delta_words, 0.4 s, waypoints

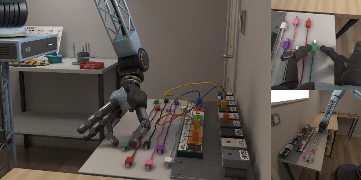R -33 370 968, -10 73 -67, -99 2 17, 29, tips 0 -27 176, 30 125 157, 0 25 178, -30 124 157. Base. Camera 394, 0 22 97, 100 0 0

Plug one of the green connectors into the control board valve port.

R left 1 down 5 tipaway 0 close 1t500500500i500499501m500501500r500500500
